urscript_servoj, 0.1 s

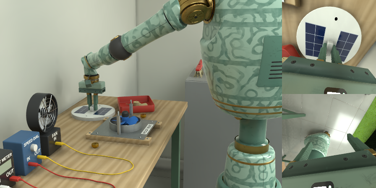R joints 7 -2 12 94 135 122 126, 373 -293 -9, 0 0 -100, 0 -100 0, 110. L joints 45 46 -43 42 88 -87 -18, 467 536 32, 0 0 -100, 51 86 0, 15. Torso joints 472. Base. Camera -1179 735 545, 93 -24 -27, -25 -97 -1
servoj([0.1236, -0.0363, 0.2013, 1.6481, 2.3509, 2.1370, 2.1972]) # right
rq_move(0) # right
servoj([0.7829, 0.7958, -0.7472, 0.7339, 1.5289, -1.5195, -0.3141]) # left
rq_move(220) # left
set_torso([0.472])
set_base([0.000, 0.000, 0.0000])

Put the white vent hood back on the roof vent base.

servoj([0.1230, -0.0363, 0.2014, 1.6492, 2.3510, 2.1373, 2.1970]) # right
servoj([0.7732, 0.8169, -0.7437, 0.7805, 1.5413, -1.5423, -0.2826]) # left
rq_move(254) # left
set_base([0.000, 0.000, 0.0001])
